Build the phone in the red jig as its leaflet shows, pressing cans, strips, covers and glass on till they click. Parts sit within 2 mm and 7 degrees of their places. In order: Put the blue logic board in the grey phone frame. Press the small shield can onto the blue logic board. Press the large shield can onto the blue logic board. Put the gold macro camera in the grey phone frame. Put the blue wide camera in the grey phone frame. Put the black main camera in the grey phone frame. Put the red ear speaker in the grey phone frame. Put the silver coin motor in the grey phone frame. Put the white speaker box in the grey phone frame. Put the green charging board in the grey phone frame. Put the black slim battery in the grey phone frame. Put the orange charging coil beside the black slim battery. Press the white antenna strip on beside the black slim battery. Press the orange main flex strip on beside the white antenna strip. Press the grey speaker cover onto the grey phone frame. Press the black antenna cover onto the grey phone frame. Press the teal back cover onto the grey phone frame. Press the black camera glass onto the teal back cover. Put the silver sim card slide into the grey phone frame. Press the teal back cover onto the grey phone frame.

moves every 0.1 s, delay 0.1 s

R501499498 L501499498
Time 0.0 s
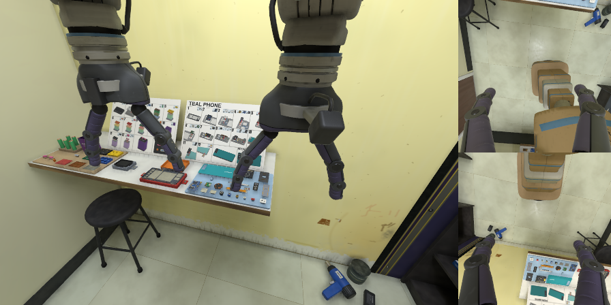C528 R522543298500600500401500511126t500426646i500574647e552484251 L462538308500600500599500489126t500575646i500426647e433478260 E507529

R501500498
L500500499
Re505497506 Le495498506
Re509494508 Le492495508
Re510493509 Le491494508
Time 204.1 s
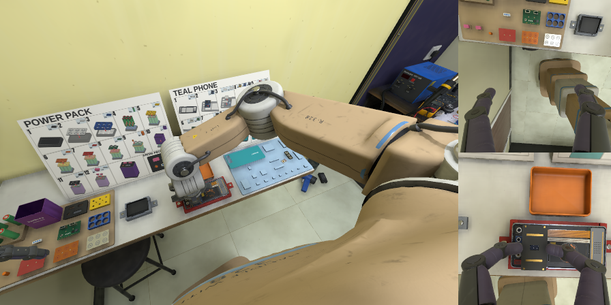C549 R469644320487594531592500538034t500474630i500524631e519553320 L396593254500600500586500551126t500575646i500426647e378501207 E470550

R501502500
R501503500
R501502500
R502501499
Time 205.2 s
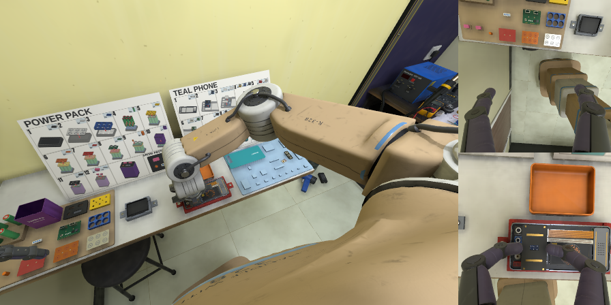C549 R469646320487594531592500538034t500474630i500524631e519554320 L396593254500600500586500551126t500575646i500426647e378501207 E470550

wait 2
Rt500501499i500498499
Rt500501500i500499500
Rt500498500i500502500
Rt500496500i500504500
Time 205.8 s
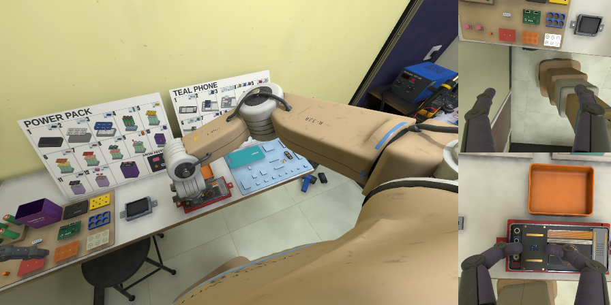C549 R469646321487594531592500538034t500474630i500524631e519554320 L396593254500600500586500551126t500575646i500426647e378501207 E470550

Rt500497500
hold
hold
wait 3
R501496499t500501500i500499500
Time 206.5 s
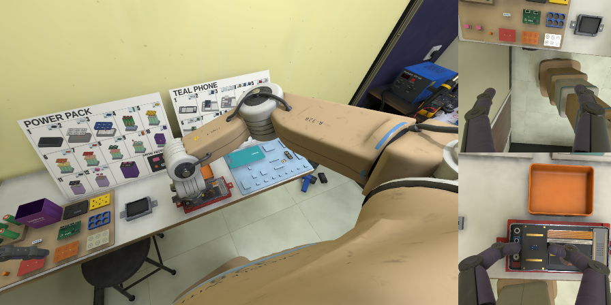C549 R469646321487594531592500538041t500471630i500528631e519554320 L396593254500600500586500551126t500575646i500426647e378501207 E470550

R501493500t500508500i500494500
R501495502t500514500i500488500
R500498504t500511500i500488500
R499498505t500507500i500488500
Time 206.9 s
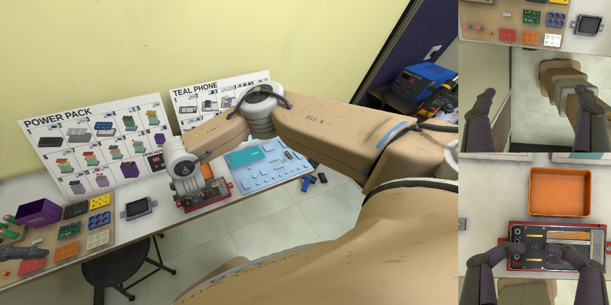C549 R469645322487594531592500538023t500481630i500521631e520553320 L396593254500600500586500551126t500575646i500426647e378501207 E470550

R499499504500500501500t500505500i500495500
R500501502t500496500i500499499
R501503501t500500497i500491495
R501505500t500502500i500498500
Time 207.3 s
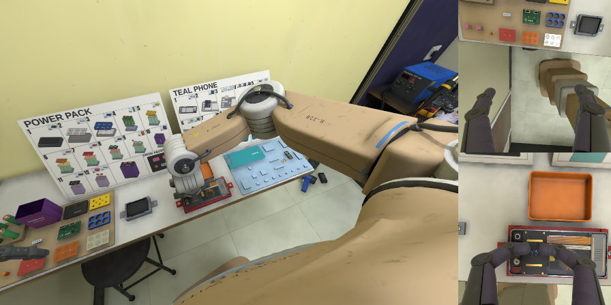C549 R468646323487594531592500538013t500484630i500513630e520553321 L396593254500600500586500551126t500575646i500426647e378501207 E470550

R502505499t500505498i500493497
R502502499t500503501i500502502
R502500499t500500501i500499500
R502492500t500499501i500502501
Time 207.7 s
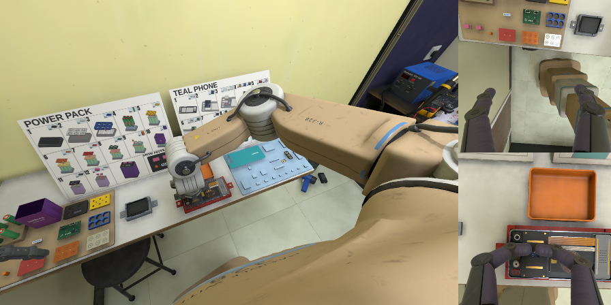C549 R468647323487594531592500538004t500488628i500508628e520554320 L396593254500600500586500551126t500575646i500426647e378501207 E470550

R502486500t500498501i500504501
R501489500t500498501i500506502
R501495499
hold
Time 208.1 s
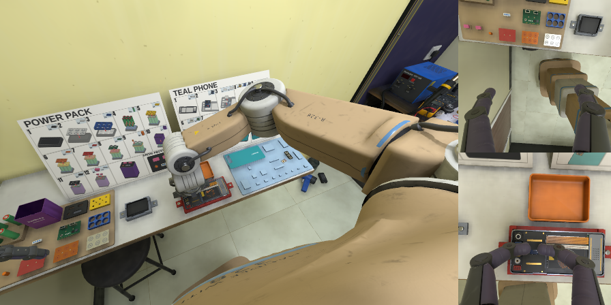C549 R468644323487594531592500538010t500486630i500513630e520552321 L396593254500600500586500551126t500575646i500426647e378501207 E470550

hold
R505495503499503499500i500499500
R510491508497507499500i500499500
R517490515493514499500t500501500
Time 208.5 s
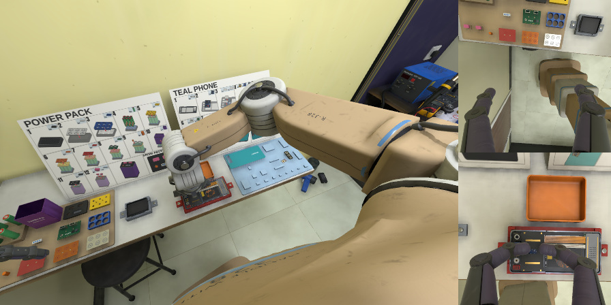C549 R469642324488595531594500535012t500485630i500514631e520552321 L396593254500600500586500551126t500575646i500426647e378501207 E470550

R524491520491520498500t500496500i500504500e513489511
R527492523489523498500e512485511
R528493524489524499500t500495500i500506500e518487512
R528493525489525500500t500494500i500507500
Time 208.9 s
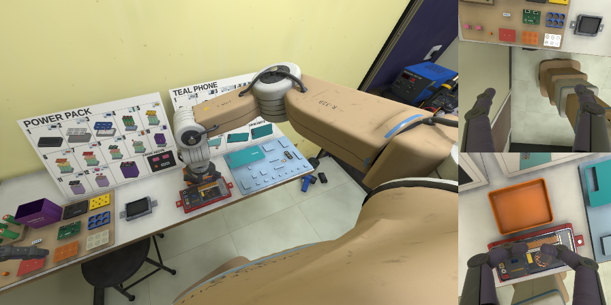C549 R479639333498598519600501505018t500482630i500517631e526547326 L396593254500600500586500551126t500575646i500426647e378501207 E470550

R529494525488524501500t500496500i500505500
R530495525488524502500t500492501i500508500
R530496525489524503500t500496500i500504500
R529497524490524504500t500491501i500509500
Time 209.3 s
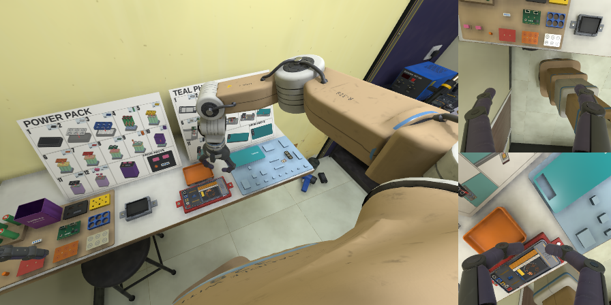C549 R492637344500600501595500468033t500475631i500524631e538545331 L396593254500600500586500551126t500575646i500426647e378501207 E470550

R529498524490524505500t500497500i500503500
R530500524490524506500t500492504i500510506
R530500524491524507500t500494504
R530501523493524508500t500491510i500511511
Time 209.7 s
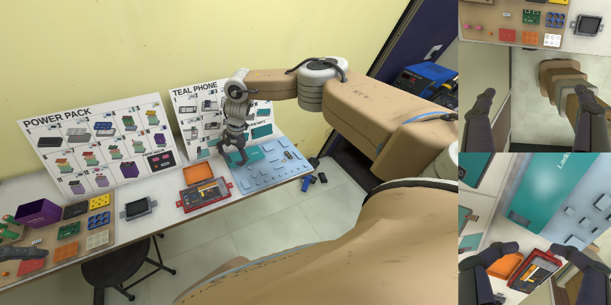C549 R504637355490599487576500435049t500467633i500533634e550546334 L395593254500600500586500551126t500575646i500426647e378501207 E470550

R530502523493524509500
R529503521494522509500
R525504518495520508500t500498502
R517505513497515506500t500499500
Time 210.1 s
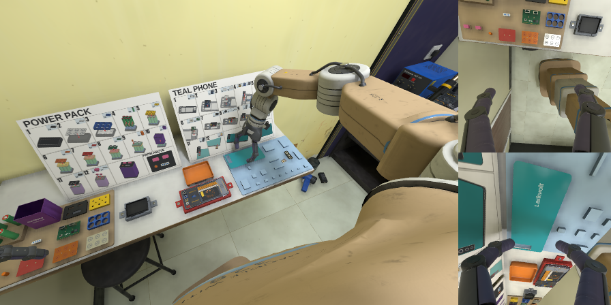C549 R516639365472595484549500413066t500460642i500542643e562549335 L395593254500600500586500551126t500575646i500426647e378501207 E470550

R510505507499509504500
R505503502t500499500
R502500500
R500499498500500500500
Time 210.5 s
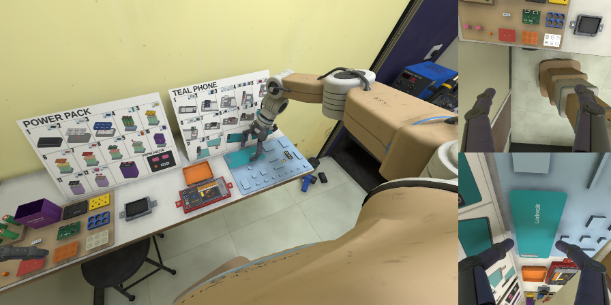C549 R519641369465593486539500408067t500458642i500542643e566552334 L395593254500600500586500551126t500575646i500426647e378501207 E470550

R500498498
hold
R500499498
R500504497
R501509497
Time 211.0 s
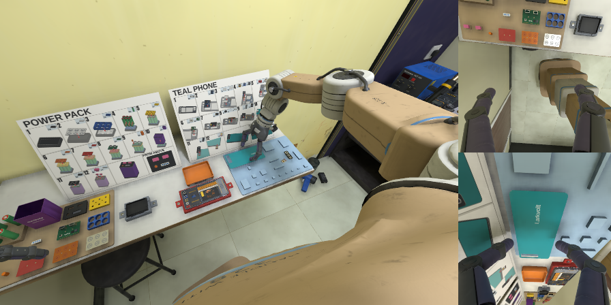C549 R519641369465593486539500408067t500458642i500542643e565552334 L395593254500600500586500551126t500575646i500426647e378501207 E470550

R501509497
R500506498
hold
R501499498
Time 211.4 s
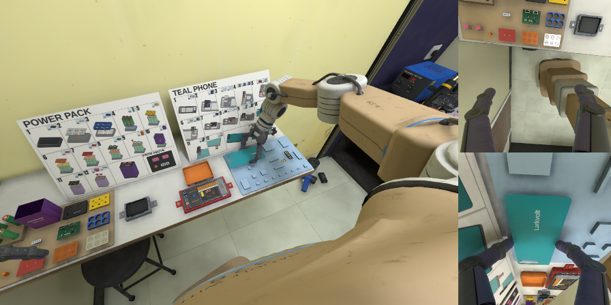C549 R519645368465593485539500408067t500458642i500542643e564555333 L395593254500600500586500551126t500575646i500426647e378501207 E470550

hold
Rt500502497i500497497
Rt500504500i500495500
R500499498t500507499i500490499
Rt500507499i500490499
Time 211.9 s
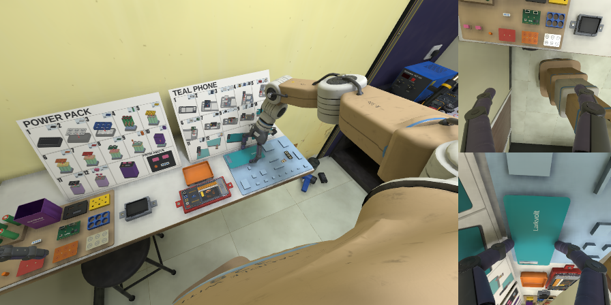C549 R520645368465593486539500408063t500460641i500539642e564555333 L395593254500600500586500551126t500575646i500426647e378501207 E470550

hold
hold
hold
R501499498
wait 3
R500494498
R500489497
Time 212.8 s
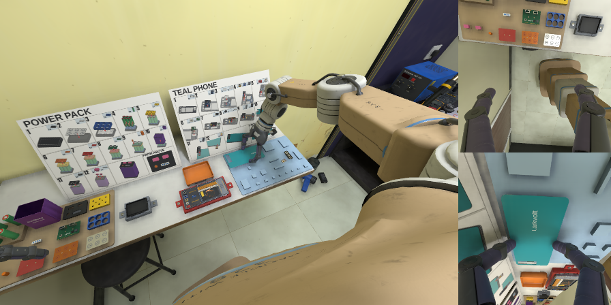C549 R520646368465593485539500408058t500462641i500537642e563555333 L395593254500600500586500551126t500575646i500426647e378501207 E470550

R495486492
R488485485
R476486474
R466488463
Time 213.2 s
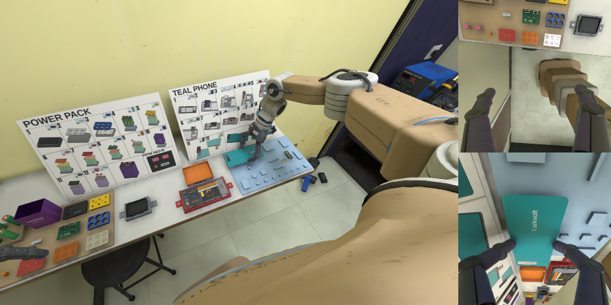C549 R518642366465593486539500408058t500462641i500537642e568553333 L395593254500600500586500551126t500575646i500426647e378501207 E470550

R461491458
R459494456
R458496456
R460498457
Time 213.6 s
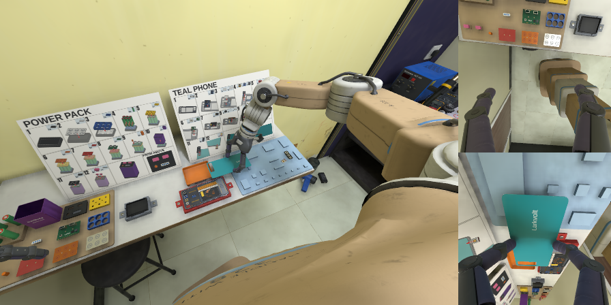C549 R500637349466593486539500408058t500462641i500537642e569555333 L395593254500600500586500551126t500575646i500426647e378501207 E470550

R462500460
R466503463
R476507473
R486509483
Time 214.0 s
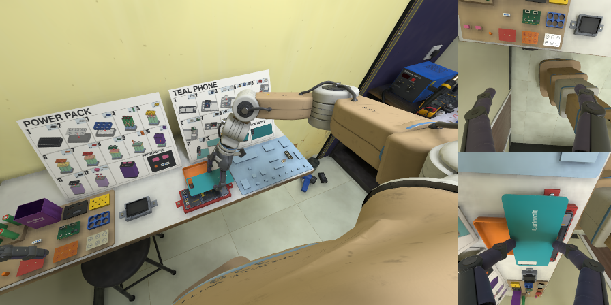C549 R484638331466593486539500408058t500462641i500537642e559559332 L395593254500600500586500551126t500575646i500426647e378501207 E470550

R495505493
R499500498
hold
hold
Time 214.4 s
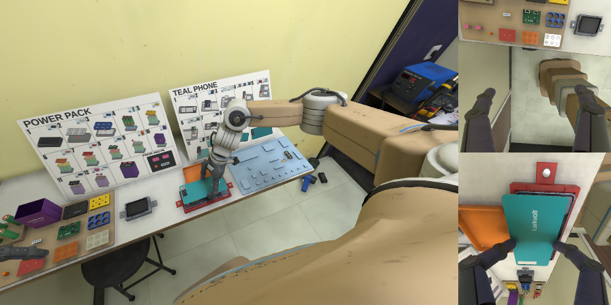C549 R480641327466593486539500408058t500462641i500537642e555562331 L395593254500600500586500551126t500575646i500426647e378501207 E470550

R502501496
R503504493
R504504492
R504503493
